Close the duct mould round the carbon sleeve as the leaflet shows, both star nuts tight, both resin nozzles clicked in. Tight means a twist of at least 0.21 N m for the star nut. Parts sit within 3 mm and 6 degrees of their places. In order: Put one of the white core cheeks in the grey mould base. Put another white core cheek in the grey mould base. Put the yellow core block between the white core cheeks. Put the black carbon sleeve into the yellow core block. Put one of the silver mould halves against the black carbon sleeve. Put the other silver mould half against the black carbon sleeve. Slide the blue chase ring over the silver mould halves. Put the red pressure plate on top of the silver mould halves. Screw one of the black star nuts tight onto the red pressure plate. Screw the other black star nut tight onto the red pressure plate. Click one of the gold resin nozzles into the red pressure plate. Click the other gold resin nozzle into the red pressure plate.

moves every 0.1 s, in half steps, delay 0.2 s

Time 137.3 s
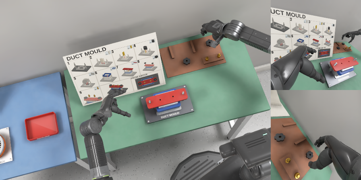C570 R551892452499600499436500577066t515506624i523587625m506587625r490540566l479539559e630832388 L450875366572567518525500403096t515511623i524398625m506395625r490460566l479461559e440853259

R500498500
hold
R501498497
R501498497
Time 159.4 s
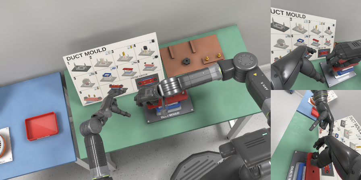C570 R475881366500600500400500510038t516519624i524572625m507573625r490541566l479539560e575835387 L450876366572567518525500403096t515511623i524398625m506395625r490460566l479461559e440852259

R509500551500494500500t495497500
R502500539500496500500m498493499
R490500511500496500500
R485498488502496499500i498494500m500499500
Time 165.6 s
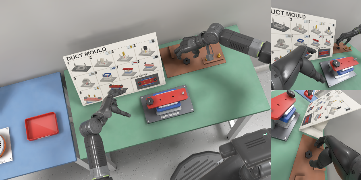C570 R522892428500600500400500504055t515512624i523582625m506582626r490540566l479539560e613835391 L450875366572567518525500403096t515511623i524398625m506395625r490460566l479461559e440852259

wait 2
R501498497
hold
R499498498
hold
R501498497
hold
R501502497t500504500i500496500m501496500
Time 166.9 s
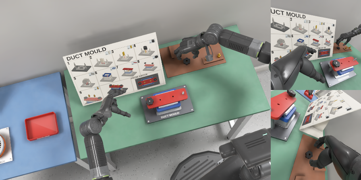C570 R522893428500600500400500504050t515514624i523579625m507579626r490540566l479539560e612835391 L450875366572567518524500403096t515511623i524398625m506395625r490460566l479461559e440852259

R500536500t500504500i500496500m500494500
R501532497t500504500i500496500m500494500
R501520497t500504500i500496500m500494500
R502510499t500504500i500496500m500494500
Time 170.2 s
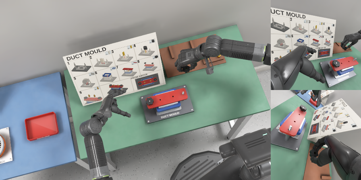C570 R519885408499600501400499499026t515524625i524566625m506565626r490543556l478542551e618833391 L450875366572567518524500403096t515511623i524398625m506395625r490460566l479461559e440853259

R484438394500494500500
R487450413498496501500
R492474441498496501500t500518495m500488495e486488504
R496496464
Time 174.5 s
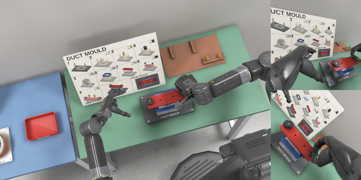C570 R514880380500600501447500585026t514524624i523565625m507564626r490543556l478542551e600841390 L450876366572567518524500403096t515511623i524398625m506395625r490460566l479461559e440853259

R515498505500494500500t500497500i500501500m500501500
R515498512500494500500t500497500i500501500m500501500
R506498524500494500500t500496500i500504500m500505499r500499501l500499501
R494498530500494500500t500499500i500505500m500507499r500497503l500500503e508486505
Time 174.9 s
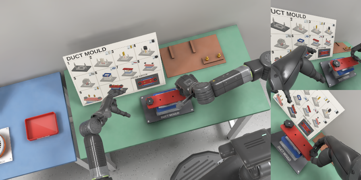C570 R515880380500600500445500584030t515522624i524568625m507567626r490543556l478542551e602841390 L450876366572567518525500403096t515511623i524398625m506395625r490460566l479461559e440853259

R488498515i500504500r500498506l500499503
R489498490501496502500t501502500r500500505l501497504
R484498475501494502500t502505500m499500500r500500503l501498505
R478498474500494500500r500500502l500500503
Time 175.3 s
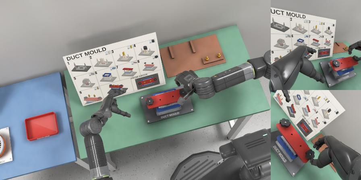C570 R515880385500600500442500582040t513517625i524572625m507573625r490540559l478541553e604839391 L450875366572567518525500403096t515511623i524398625m506395625r490460566l479461559e440852259

R470498484500494500500t506506500r500500502l500501503
R473498491500494500500r500500502l500500502
R494498476501494502500t507510499r500500502
R522498460501496502500t504511498r500500502
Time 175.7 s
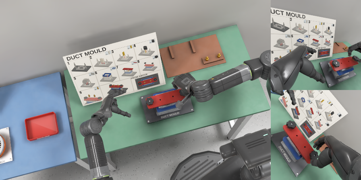C570 R512880381500600500439500579042t512515625i524573625m506573625r490541563l478540558e600840391 L450875366572567518524500403096t515511623i524398625m506395625r490460566l479461559e440853259

R539498472500496500500t502508499
R542496502500494500500t498499500
R541498523500494500500t497496501m500498500
R537500531500494500500m500495499e552484502
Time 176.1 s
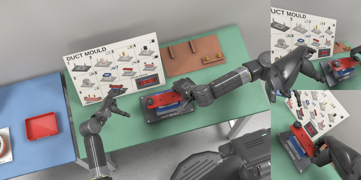C570 R513880375500600500436499577034t518525624i524573625m506575625r490541565l478539559e601841390 L449876366572567518524500403096t515511623i524398625m506395625r490460566l479461559e440853259

R507500541500496500500m500495499e524486504
R475500542499496498500i499495500m500499500e492490505
R467498519498494501500i499497500e478496503
R480498491500494500500i500499500
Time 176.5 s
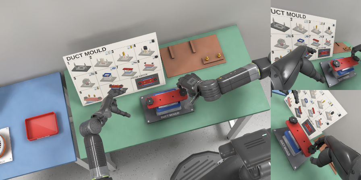C570 R518880381500600501433499574037t516522624i524575625m506572625r490541566l478539559e609838391 L450875366572567518525500403096t515511623i524398625m506395625r490460566l479461559e440852259

R488498474501494502500
R481498471500494500500t505504500i500501500
R473498480t506505500
R472498487500496500500t507506500
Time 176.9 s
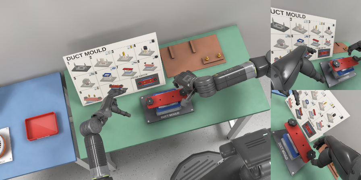C570 R514880383500600500431500572040t511518625i524572625m506572625r490541566l478539559e606838391 L450876366572567518524500403096t515511623i524398625m506395625r490460566l479461559e440852259

R497498473501494502500t507509499
R525498462501494502500t504510499
R542498477500494500500
R543498508500496500500t498499500
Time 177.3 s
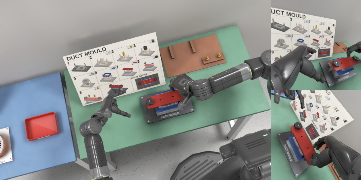C570 R510880378500600500428500569039t517518625i524573625m506572625r490541566l478539559e602839391 L450876366572567518525500403096t515511623i524398625m506395625r490460566l479461559e440852259

R538498530500496500500t497497500
R532500534500496500500
R502500539500494500500m499496498e514486503
R470500538500494500500i499495499m500499499e483488506
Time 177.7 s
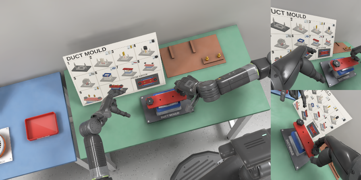C570 R517880378500600500425499566038t517523624i524576626m507576626r490541566l478539559e609838391 L449876366572567518525500403096t515511623i524398625m506395625r490460566l479461559e440852259

R466498517500494500500
R482498488500494500500i500499500m500501501
R489496472
R485496469498496501500t505503500
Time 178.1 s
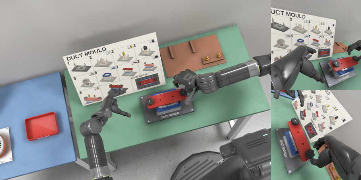C570 R514880385500600500423500563039t513518624i524572625m506572625r490541566l478539559e609836391 L450875366572567518525500403096t515511623i524398625m506395625r490460566l479461559e440852259

R476498478498494501500t506504500
R475498483500494500500t506506500
R500498474501494502500t506509500
R530496466501496502500t503510500
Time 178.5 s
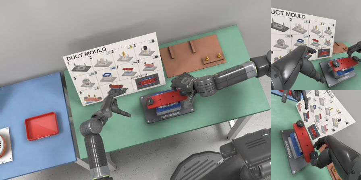C570 R512880380500600499420501561042t512515624i524572625m506573626r490541566l478539559e606837391 L450875366572567518524500403096t515511623i524398625m506395625r490460566l479461559e440852259

R547498484501496502500
R541498512500494500500t498500500
R533500533t497497500
R526500540499496498500m500494499
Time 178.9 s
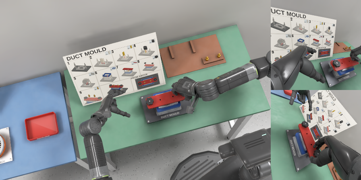C570 R514880375499600500418499558035t518524625i524572625m506575626r490541566l478539559e609838391 L449876366572567518524500403096t515511623i524398625m506395625r490460566l479461559e440852259

R497500540500496500500m500495499
R467500533500494500500i499495499m500499499e473490506
R463498510500494500500
R484498486500494500500m500501500
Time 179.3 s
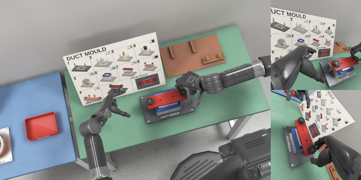C570 R518880382500600500416500555037t515521625i524575626m506572625r490541566l478539559e615836391 L450876366572567518525500403096t515511623i524398625m506395625r490460566l479461559e440852259

R493496471500494500500i500501500
R488496467500494500500t505503500
R478496474501494502500t506504499
R477498479t507506499
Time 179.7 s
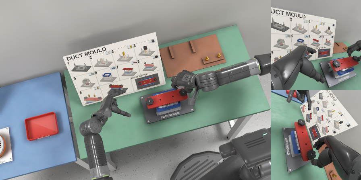C570 R513880382500600500414500551039t511518625i524572625m506573625r490541566l478539559e611835391 L450876367572567518524500403096t515511623i524398625m506395625r490460566l479461559e440852259

R503498475500496500500t506508499
R534498468500496500500t504510499
R547498488500494500500t501507499
R539498515498494501500t498500500
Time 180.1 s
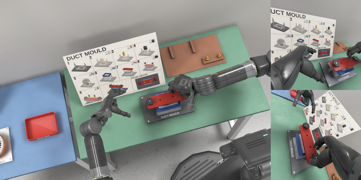C570 R510880377500600500412500548039t517518624i524573625m506573625r490541566l478539559e607836391 L450876366572567518525500403096t515511623i524398625m506395625r490460566l479461559e440852259

R529498538500494500500t497497501
R521500544500496500500m499494499
R492500539500496500500i499496500
R462500529500496500500i499494500m500499500
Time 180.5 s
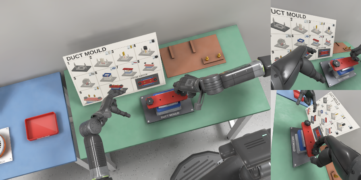C570 R517880378500600500410500544038t516523624i525576625m507576626r490541566l478539559e615835391 L450875366572567518525500403096t515511623i524398625m506395625r490460566l479461559e440852259

R463498505500494500500
R485498484500494500500i500499500
R496498469500494500500i500501500e492496503
R493498467500494500500t504504500
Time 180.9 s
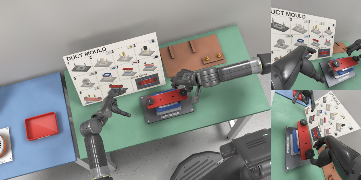C570 R513880384500600500409500541039t513518625i524572625m506572625r490541566l478539559e613835391 L450876366572567518524500403096t515511623i524398625m506395625r490460566l479461559e440852259

R481496471t506505500
R480498477500496500500t506507499
R506498472501494502500t506509499
R537498473501494502500t504510499
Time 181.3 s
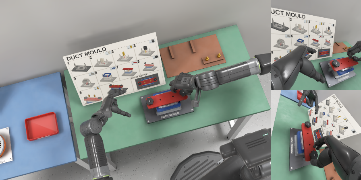C570 R512880379500600500407500538042t512515625i524573625m506572625r490541566l478539559e610835392 L450875366572567518524500403096t515511623i524398625m506395625r490460566l479461559e440852259

R548498493498494501500
R536498522498494501500t498499500
R524498541500494500500t497497500
R515500545
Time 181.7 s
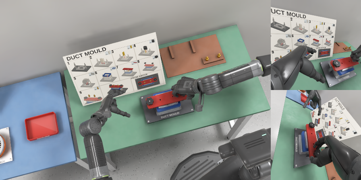C570 R515880375500600500406500534035t518524624i524573625m507575626r490541566l478539559e614835391 L450876366572567518525500403096t515511623i524398625m506395625r490460566l479461559e440852259

R485500536499496498500m499495498
R458500523500496500500i499494499m500499499
R462498501500494500500
R487498484i500499500m500501501
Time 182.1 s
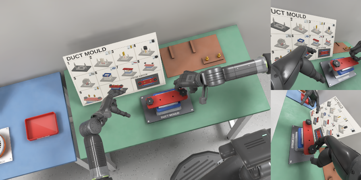C570 R517881383500600500405500531037t515522624i524575626m506573625r490541566l478539559e618833391 L450876366572567518525500403096t515511623i524398625m506395625r490460566l479461559e440852259

R502496482500496500500i500501500
Rt505504500
hold
Rt506505500
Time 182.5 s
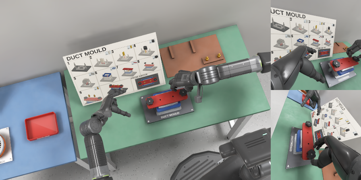C570 R513881382500600500404500528040t511518624i524572625m506573625r490541566l478539559e613834392 L450876367572567518524500403096t515511623i524398625m506395625r490460566l479461559e440852259

R499498496t506506500
Rt506507500
Rt506507500
Rt506508500
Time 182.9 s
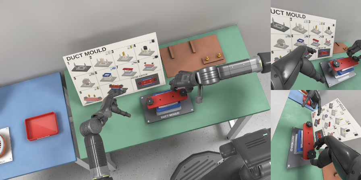C570 R513881382500600500404500527040t513518624i524573625m506573626r490541566l478539559e613834392 L450876366572567518525500403096t515511623i524398625m506395625r490460566l479461559e440852259

Rt506508499
R496498486t506508499
R491498475501496502500t506509499
R482498469501494502500
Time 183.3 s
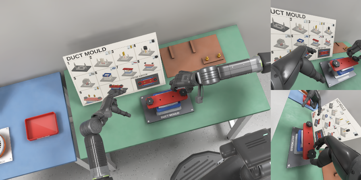C570 R513881382500600500404500527040t514518625i524573625m506573626r490541566l478539559e614834392 L450875366572567518524500403096t515511623i524398625m506395625r490460566l479461559e440852259

R480498473500494500500t506511499
R505498475500496500500t504512498e504492502
R539498479500496500500t501511498e539490498
R548498497501494502500t498506498
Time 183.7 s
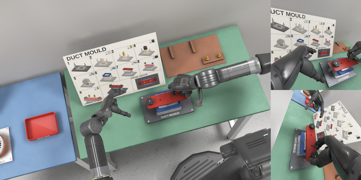C570 R511881377500600500403500524039t519518625i524573625m506573626r490541566l478539559e611835392 L450875366572567518525500403096t515511623i524398625m506395625r490460566l479461559e440852259

R533498521t495496501
R519498540500494500500t495493501
R509500547499496498500t496493501m500495498
R483500537499496498500m500495498
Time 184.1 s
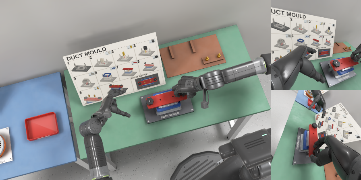C570 R517880377499600501402499520032t519528623i524573625m507577626r490541566l478539559e617833391 L450875366572567518525500403096t515511623i524398625m506395625r490460566l479461559e440852259

R456500521500496500500t499498500i499495500m500498499
R462496496500494500500i499496500m500500501
R488496482500494500500i500499500
R504498469500494500500
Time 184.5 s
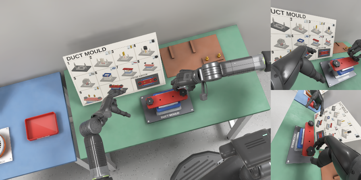C570 R514881384500600500401500517036t515522624i524573625m506572625r490541566l478539559e615832392 L450876366572567518525500403096t515511623i524398625m506395625r490460566l479461559e440852259

R503498465501494502500t505503500i500501500
R492498465t506504500
R485498469498496501500t508506500
R508498471498494501500t509508500
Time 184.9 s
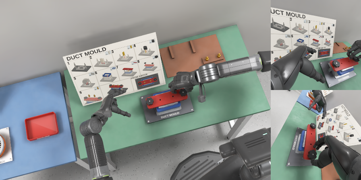C570 R512881380500600500401500513041t510517624i524572625m506573626r490541566l478539559e614833392 L450875366572567518524500403096t515511623i524398625m506395625r490460566l479461559e440852259

R540498477498494501500t510512500
R545498499500494500500t508512499
R529498526t499501500
R512498545500494500500t496497500m500498499
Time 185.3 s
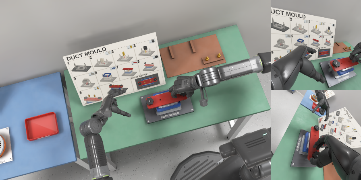C570 R514881375500600500400500509036t517521624i524573625m506573626r490541566l478539559e615833392 L450876366572567518525500403096t515511623i524398625m506395625r490460566l479461559e440852259

R507500548500496500500m499495498e508484502
R498500530500496500500m499493498
R486500500500496500500i499495499m500498499
R487498480502494499500i499494499m500500501
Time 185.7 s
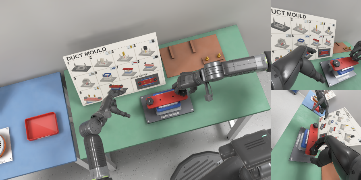C570 R517881381500600500400500505038t516522624i524577626m507574625r490541566l478539559e619831391 L449876366572567518525500403096t515511623i524398625m506395625r490460566l479461559e440852259

R493498478502494499500m500501501
R499498484i500500501
hold
Ri500501500
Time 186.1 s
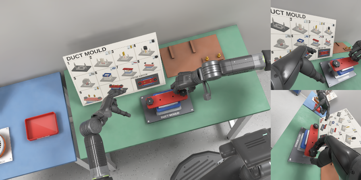C570 R515881380500600500400500502036t515521624i523572625m506573626r490541566l478539559e617831392 L450876366572567518524500403096t515511623i524398625m506395625r490460566l479461559e440852259

hold
hold
Rt500505500i500496500m500494500
hold
Ri500496500m500494499
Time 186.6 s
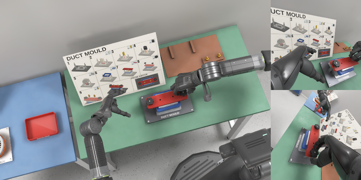C570 R515881379500600500400500501036t515521624i523572625m506573626r490541566l478539559e616831392 L450876366572567518525500403096t515511623i524398625m506395625r490460566l479461559e440852259

Rt500504500i500496500m500499499
Rt500499500i500496500
Ri500498500
Rt500510498i500497499m500494498
Rt502520494i499492497m500489496r500500497l501500497
Rt502521494i499491497
Ri499490497m500489496
